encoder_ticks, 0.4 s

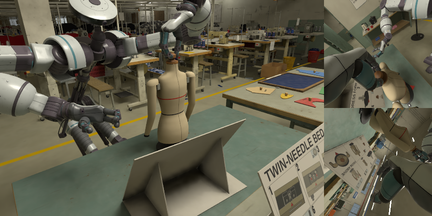R joints 69 104 -67 142 -55 -43 44, 600 -421 264, 91 -42 3, 42 91 0, 71, tips 22 12 153, 30 103 154, 6 103 154. L joints 133 28 -71 92 123 -83 -38, 659 -54 456, 1 -1 -100, 30 95 0, 24, tips 22 -35 153, 29 -81 155, 6 -78 153. Torso joints 334. Base. Camera 1141 -865 593, -52 77 -38, 84 54 -3
2832,3227,1287,3662,1422,1559,2545,71,22,12,153,30,103,154,6,103,154,3563,2370,1235,3089,3448,1103,1616,24,22,-35,153,29,-81,155,6,-78,153,334,0,0,2048

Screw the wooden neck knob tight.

2832,3226,1287,3662,1421,1559,2545,71,22,12,153,30,104,154,6,103,154,3538,2242,1269,2928,3544,810,1207,9,23,-52,148,29,-67,151,6,-74,152,335,0,0,2048
